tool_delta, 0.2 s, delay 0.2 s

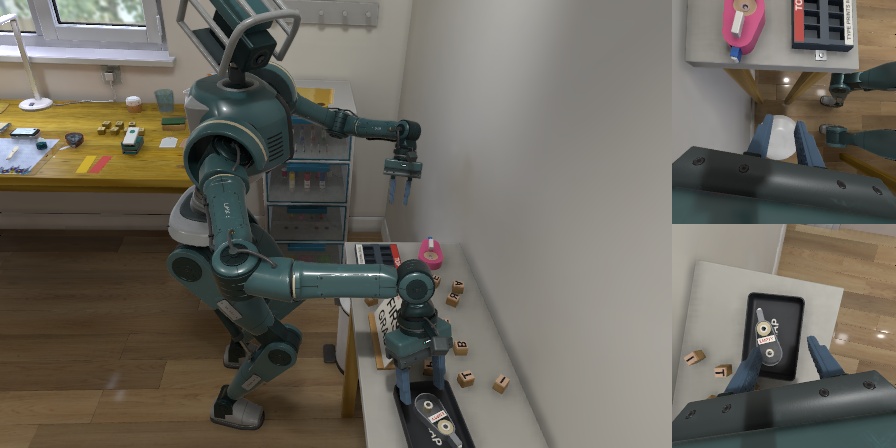R 190 722 530, 16 94 -32, -88 -1 -47, 63. L 228 761 1227, -7 89 -45, -99 0 15, 30. Base. Camera 832, 3 57 82, 100 -5 0

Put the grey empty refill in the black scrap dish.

R505510491500500500500 L500500500 B500500500
